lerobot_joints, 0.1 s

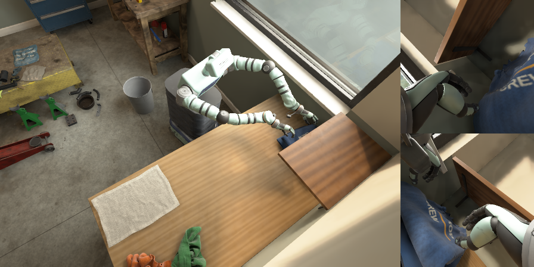R joints 113 16 -77 46 29 -51 95, 817 98 115, 66 12 -74, 73 13 67, 26, tips 13 20 105, 18 59 105, 3 58 105. L joints 132 45 -145 60 -165 32 -55, 868 286 117, 66 12 -74, -73 -14 -67, 26, tips 13 -20 104, 18 -59 105, 3 -59 105. Torso joints 84. Base. Camera 855 -818 1342, -33 35 -88, 70 71 3
{"right_j1.pos": 113.1, "right_j2.pos": 15.6, "right_j3.pos": -77.2, "right_j4.pos": 45.6, "right_j5.pos": 29.2, "right_j6.pos": -51.1, "right_j7.pos": 95.3, "right_grip.pos": 32, "right_thumb_x.pos": 12.9, "right_thumb_y.pos": 20.0, "right_thumb_z.pos": 104.6, "right_index_x.pos": 17.8, "right_index_y.pos": 58.6, "right_index_z.pos": 105.1, "right_middle_x.pos": 3.4, "right_middle_y.pos": 58.2, "right_middle_z.pos": 105.3, "left_j1.pos": 132.1, "left_j2.pos": 45.3, "left_j3.pos": -144.6, "left_j4.pos": 60.4, "left_j5.pos": -164.8, "left_j6.pos": 31.8, "left_j7.pos": -54.5, "left_grip.pos": 32, "left_thumb_x.pos": 12.8, "left_thumb_y.pos": -19.9, "left_thumb_z.pos": 104.2, "left_index_x.pos": 17.7, "left_index_y.pos": -58.6, "left_index_z.pos": 105.2, "left_middle_x.pos": 3.4, "left_middle_y.pos": -58.8, "left_middle_z.pos": 105.3, "t1.pos": 84.3, "forward.pos": 0.0, "left.pos": 0.0, "turn_left.pos": 0.0}

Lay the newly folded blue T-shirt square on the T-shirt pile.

{"right_j1.pos": 113.1, "right_j2.pos": 15.0, "right_j3.pos": -77.3, "right_j4.pos": 44.2, "right_j5.pos": 29.3, "right_j6.pos": -50.2, "right_j7.pos": 94.8, "right_grip.pos": 33, "right_thumb_x.pos": 13.0, "right_thumb_y.pos": 19.2, "right_thumb_z.pos": 104.8, "right_index_x.pos": 17.8, "right_index_y.pos": 58.2, "right_index_z.pos": 105.3, "right_middle_x.pos": 3.4, "right_middle_y.pos": 58.4, "right_middle_z.pos": 105.3, "left_j1.pos": 131.3, "left_j2.pos": 45.0, "left_j3.pos": -144.5, "left_j4.pos": 59.3, "left_j5.pos": -164.3, "left_j6.pos": 31.2, "left_j7.pos": -54.5, "left_grip.pos": 33, "left_thumb_x.pos": 12.9, "left_thumb_y.pos": -19.8, "left_thumb_z.pos": 104.2, "left_index_x.pos": 17.7, "left_index_y.pos": -58.8, "left_index_z.pos": 105.2, "left_middle_x.pos": 3.4, "left_middle_y.pos": -58.6, "left_middle_z.pos": 105.1, "t1.pos": 83.9, "forward.pos": -0.4, "left.pos": -0.2, "turn_left.pos": 0.0}
